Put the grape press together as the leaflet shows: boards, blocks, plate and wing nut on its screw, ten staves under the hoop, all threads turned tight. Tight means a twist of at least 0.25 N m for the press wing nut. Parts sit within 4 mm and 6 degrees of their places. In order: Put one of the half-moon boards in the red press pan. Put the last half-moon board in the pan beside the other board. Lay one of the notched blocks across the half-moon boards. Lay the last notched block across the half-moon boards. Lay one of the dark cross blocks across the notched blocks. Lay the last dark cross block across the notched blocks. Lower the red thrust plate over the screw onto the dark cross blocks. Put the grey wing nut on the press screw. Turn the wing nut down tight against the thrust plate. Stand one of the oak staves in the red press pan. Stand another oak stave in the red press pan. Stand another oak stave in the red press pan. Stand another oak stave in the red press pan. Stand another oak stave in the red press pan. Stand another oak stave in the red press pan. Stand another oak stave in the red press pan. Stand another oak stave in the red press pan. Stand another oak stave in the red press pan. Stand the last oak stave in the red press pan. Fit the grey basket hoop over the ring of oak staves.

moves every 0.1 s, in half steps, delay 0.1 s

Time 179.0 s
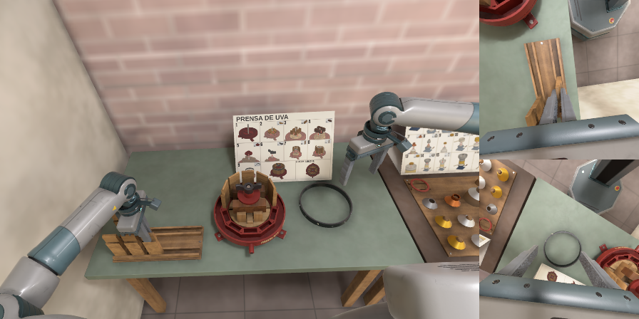C546 R587674393500600500407500463108e667609364 L412703358500600500501500400009e388633277

L501494499
L501478499
L503452500
L504420499
L516388498500494500500
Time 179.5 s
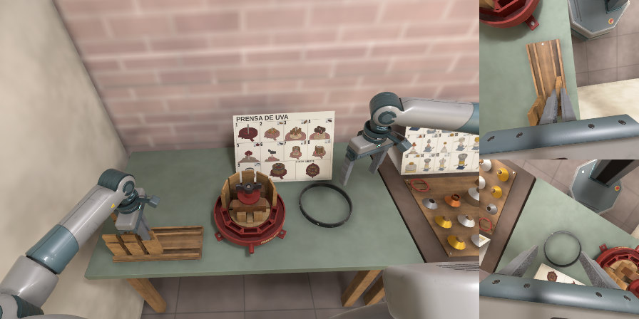C546 R587674393500600500407500463108e667609364 L413699359500600500501500400009e388633277

L535362498500484500500e507458521
L565356499500472500500e512446534
L598366500500460500500
L626388500500450500500
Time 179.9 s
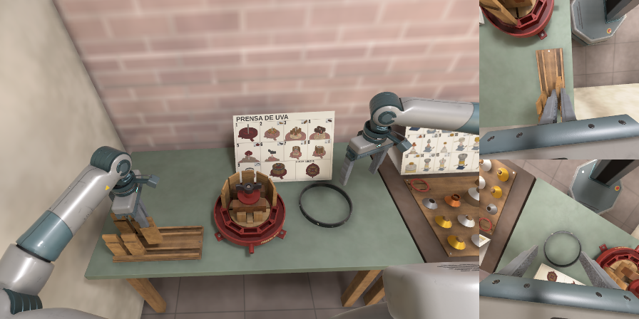C546 R587674393500600500407500463108e667609364 L421675359500600500514500401009e389625282

L648416499500442500500
L664438501499440499500e538442587
L671456505499438499500e548436597
L676464512499438499500e559432605
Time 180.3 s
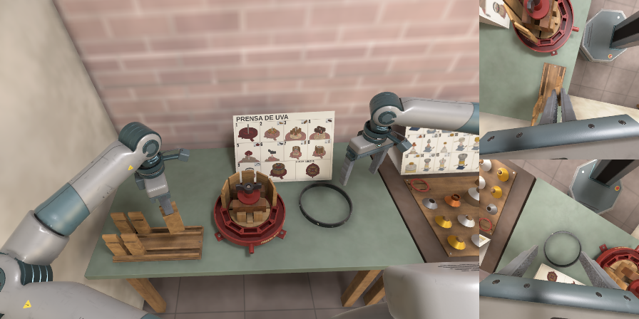C546 R587674393500600500407500463108e667609364 L442664360499600500541501409009e393618291

L676468520499436499500e571434614
L674468530501436499500e586430618
L672468542501436499500e599430619
L670468552501438499500e612430617
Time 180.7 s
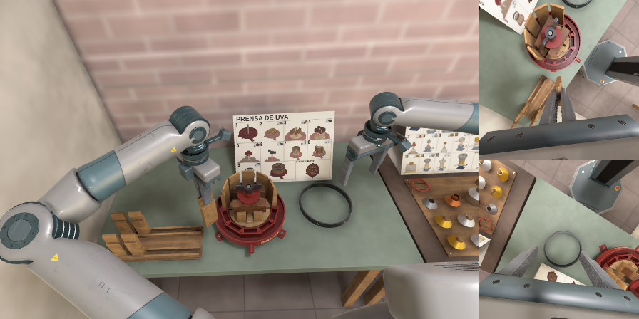C546 R587675393500600500407500463108e667609364 L469658364499600500570501428009e403607309

L668470560501438499500e622434613
L665472569501442499500e634438609
L664478573501448499500e639448601
L654490572501460499500e636462590
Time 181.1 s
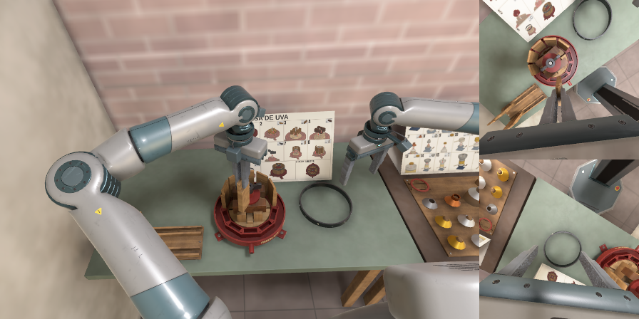C546 R587674393500600500407500463108e667609364 L496653374499600499590501456009e422595328

L635514565501474499500
L602550550501486499500
L561596529
L527628512
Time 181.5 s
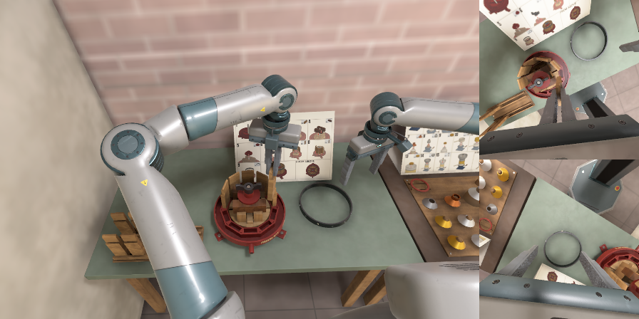C546 R588675393500600500407500463108e667609364 L517656384499600499595501469009e442591341

L507642504
L500628500501500499500
L499600499
L500566497
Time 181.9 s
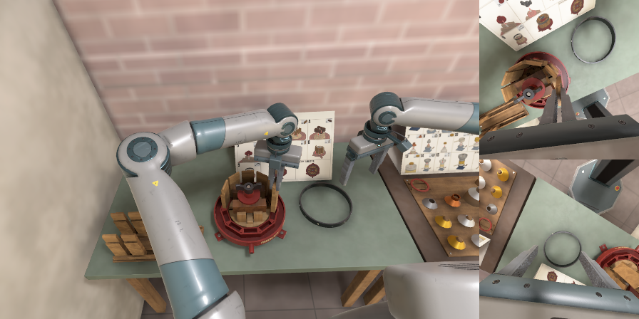C546 R587675393500600500407500463108e667609364 L519677385499600499595500470009e444602347

L500536497e499514504
hold
hold
hold
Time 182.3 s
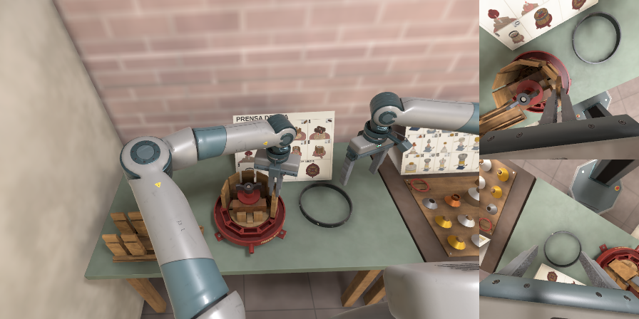C546 R588675393500600500407500463108e667609364 L519683385500600500595500470009e443606348

hold
L499502499
L497504497
L497508497
L497512497
L499514499
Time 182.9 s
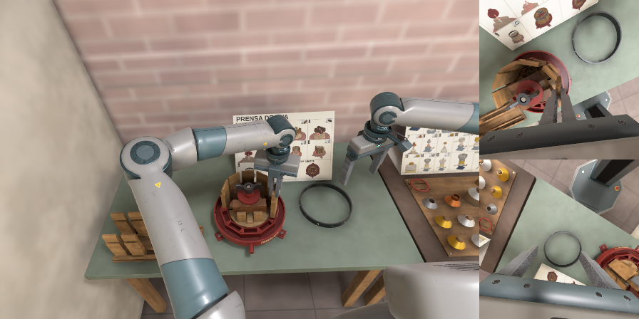C546 R588674393500600500407500463108e667609364 L518684385500600500595500470009e443606348

L500516497
L500516497
L500516497
L500516497
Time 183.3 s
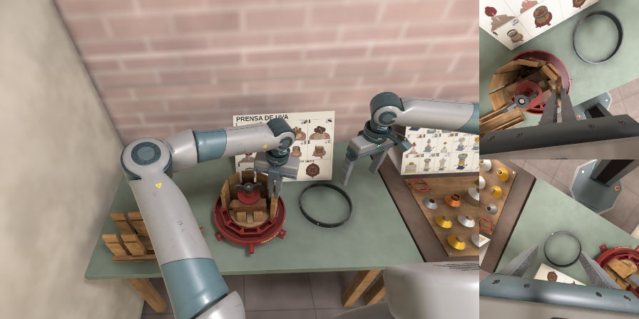C546 R588675393500600500407500463108e667609364 L518686385500600500595500470009e443607349

L499516499
L500516497
L499516499
L500516497
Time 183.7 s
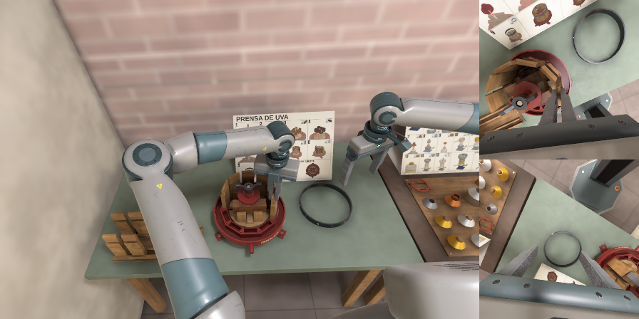C546 R588675393500600500407500463108e667609364 L518689385500600500595500470009e443609349

L499516499
L500516497
L500516497
L500514497
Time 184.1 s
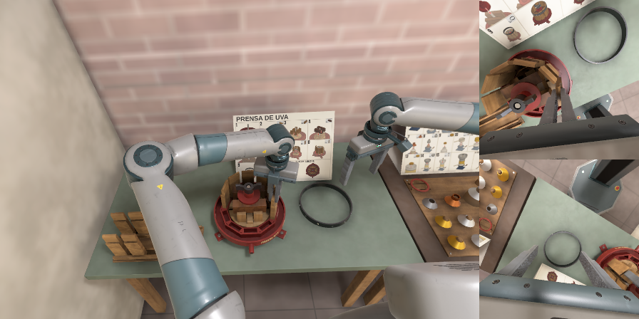C546 R588675393500600500407500463108e667609364 L518691385500600500595500470009e443610350

hold
L499500499
hold
hold
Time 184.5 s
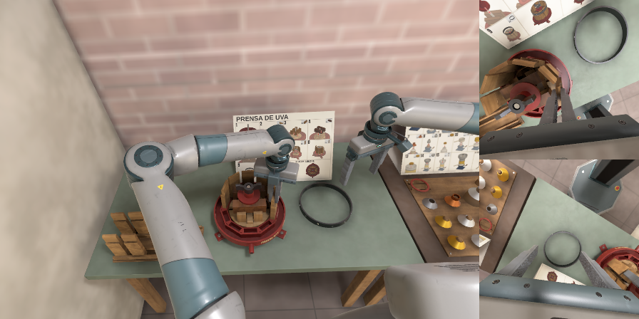C546 R588675393500600500407500463108e667609364 L518691385500600500595500470009e443610350

hold
hold
hold
L500500497500500500523
hold
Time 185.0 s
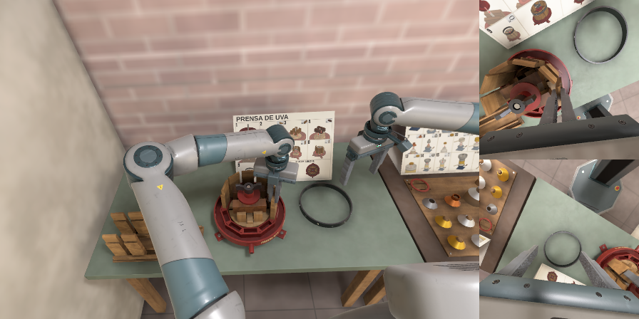C546 R588675393500600500407500463108e667609364 L518691385500600500595500470009e442610350

hold
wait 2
L500500500
L500490500
L499476499
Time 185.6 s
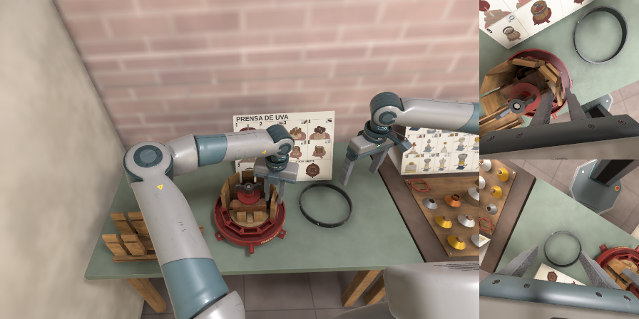C546 R588675393500600500407500463108e667609364 L518691385500600500595500470032e443610350

L500452497
L497426497
L487396499501504501500
L467370496501510501500
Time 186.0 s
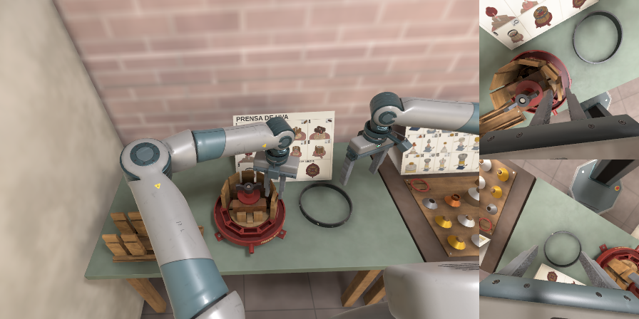C546 R588675393500600500407500463108e667609364 L518683385500600500595500470032e442607349

L432370495500520500500
L390396493500532500500e424466435
L354440492500542500500
L333484491500550500500
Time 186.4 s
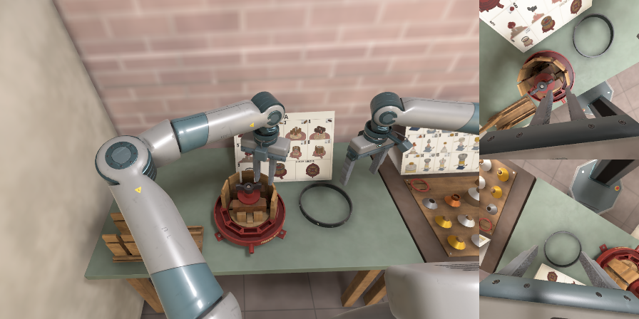C546 R588675393500600500407500463108e667609364 L507664385500600500591500459032e436599342

L325518491499556501500
L323538490499558501500
L323546490499560501500e398558412
L324548488500560500500
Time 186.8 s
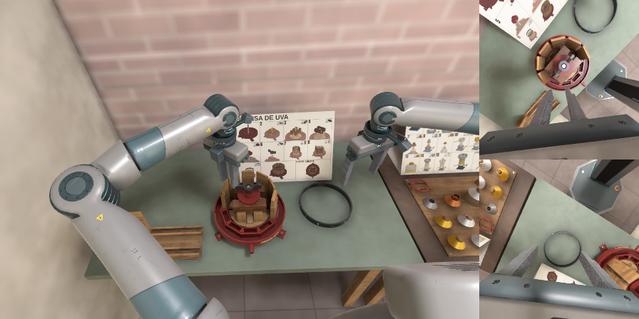C546 R587675393500600500407500463108e667609364 L479666383500600500574500433032e418605328

L323548490501560501500
L326550490501560501500
L325550491501560501500
L325550491500560503500e448542421
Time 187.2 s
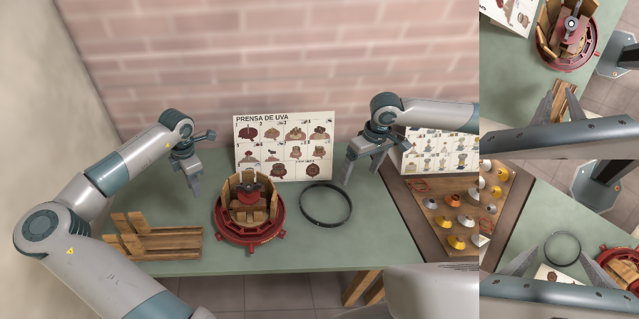C546 R587674393500600500407500463108e667609364 L447674382501600501545500410032e401617310

L325550491500558503500
L326550490500556503500
L327556491501550501500
L330564491501542501500
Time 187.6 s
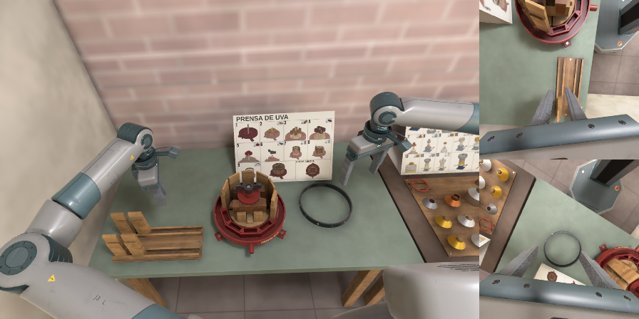C546 R587674393500600500407500463108e667609364 L422681380501600500518500402032e396622301

L351576492501530501500
L390590493
L432592495500508503500e494528489
L467580499
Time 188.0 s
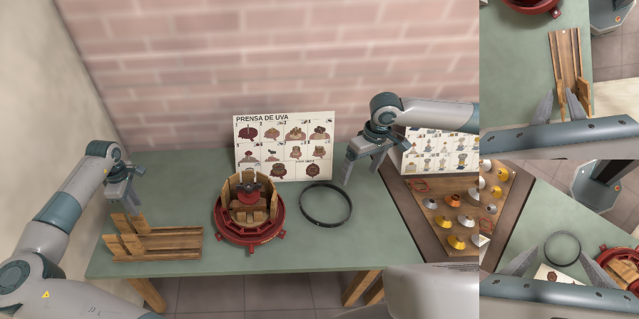C546 R587674393500600500407500463108e667609364 L400694379502600500502500400032e392628295

L489558500
hold
hold
hold
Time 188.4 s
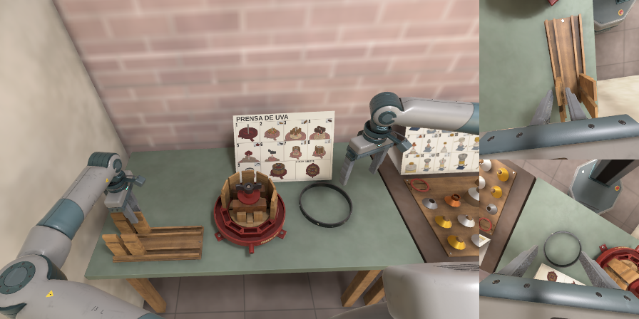C546 R587674393500600500407500463108e667610364 L397703379500600500501500400032e392631294

hold
hold
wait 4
L503500500500500500468
hold
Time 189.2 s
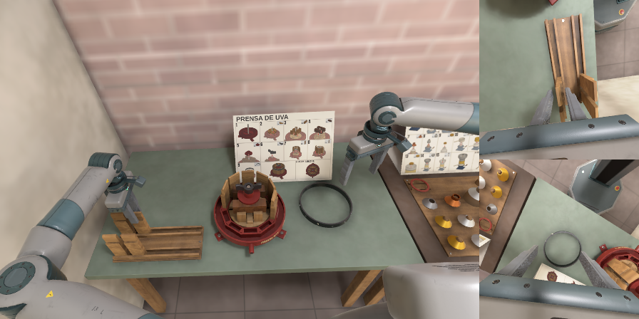C546 R587674393500600500407500463108e667610364 L397703379500600500501500400027e392632294

hold
hold
L501492499
L500476497
L503448497
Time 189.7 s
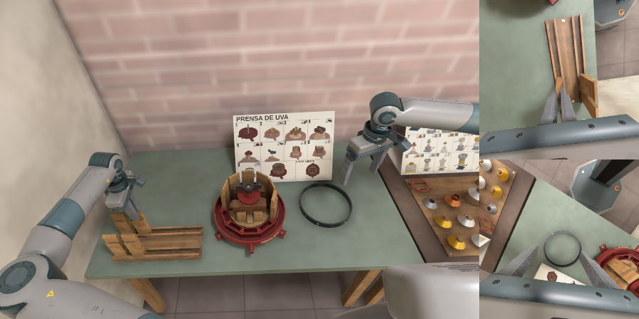C546 R587674393500600500407500463108e667610364 L397703379500600500501500400009e392631294

L506414497
L520384497500496500500
L541358498500492500500
L572356495500486500500e513442515
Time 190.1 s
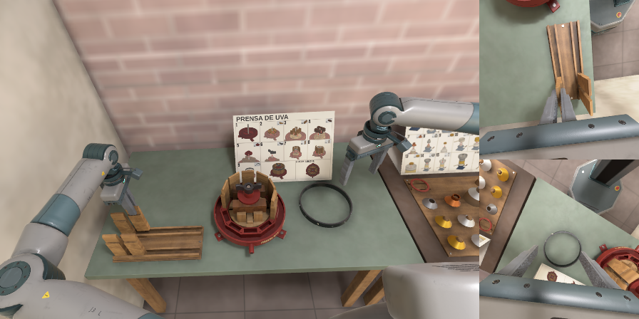C546 R587674393500600500407500463108e667610364 L398689379501600500502500400009e393626294

L605366493500480500500
L633392490499474501500
L654420488499472501500
L667442487499470499500
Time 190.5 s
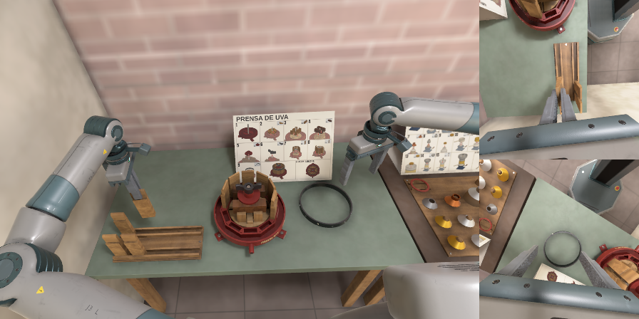C546 R587674393500600500407500463108e667609364 L412670379500600501512501401009e394619297

L675456486499470499500e535458553
L678464486499468499500e540454559
L679468488499468499500e549450567
L681470489499468499500e556452574
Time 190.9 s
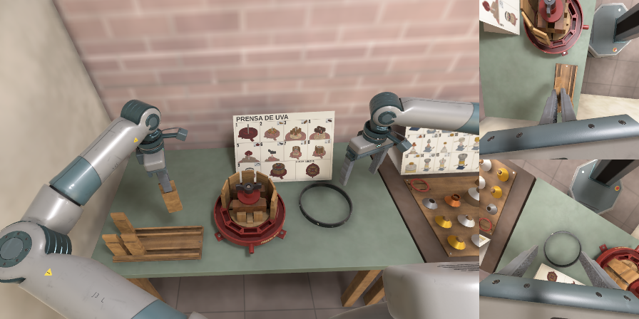C546 R587674393500600500407500463108e667609364 L442660377499600500530501405009e401611307

L682470488500470497500e566448578
L682470488500470497500e576446582
L681470486500470497500e587440582
L681472486499470499500
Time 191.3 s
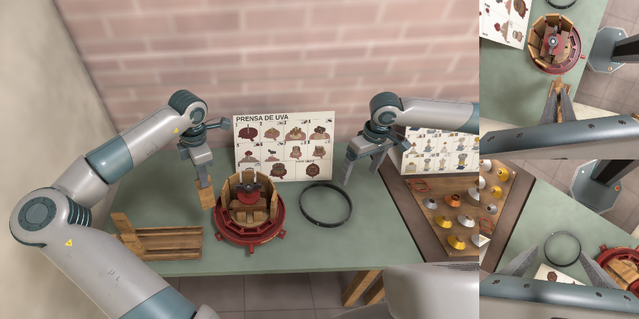C546 R587674393500600500407500463108e667609364 L467656376499600500544501410009e409604317

L682478488499474499500
L671492488500480500500
L653514490501488499500
L614552491501492499500e571500558
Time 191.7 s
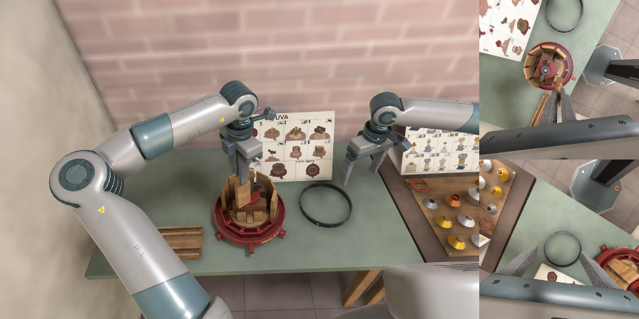C546 R587675393500600500407500463108e667609364 L496652375499600500557500418009e425595331

L571598493e536532546
L530630495e509554534
L508642497500500497500
L500626497
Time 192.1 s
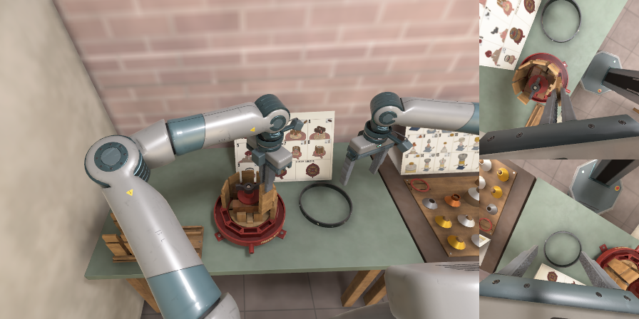C546 R588674393500600500407500463108e667609364 L511664374499600500560501420009e434597339

L501598496
L501564496
hold
hold
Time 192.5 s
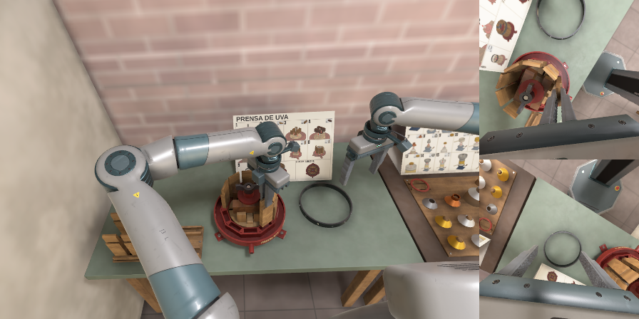C546 R587674393500600500407500463108e667609364 L511682374500600500560500420009e433607342

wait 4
L499502499
hold
hold
L499502499
L497506497
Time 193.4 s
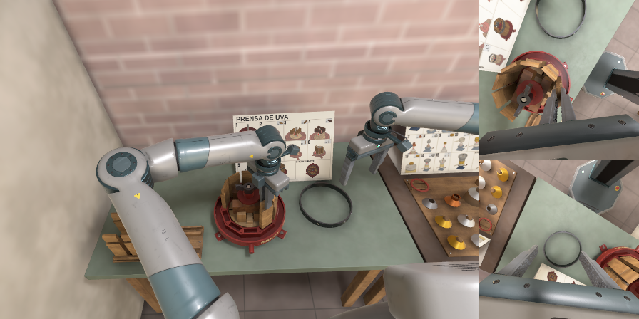C546 R587675393500600500407500463108e667609364 L511683374500600500560500420009e433608342

L497510497
L499512496
L500514497
L500516497
